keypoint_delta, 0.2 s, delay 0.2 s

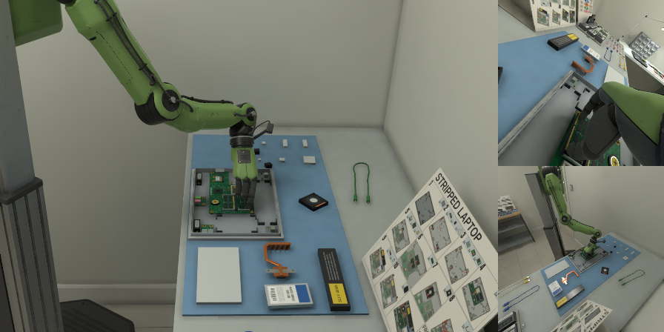R 32 942 1480, 1 100 0, 10 0 -100, 29, tips 15 16 124, 14 78 126, 7 43 74, -10 40 66. Base. Camera 978, 2 49 87, 100 -4 0

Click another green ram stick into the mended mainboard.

R500501499501501484498501516t501506500i500499500m500500500r500500500 B500500500
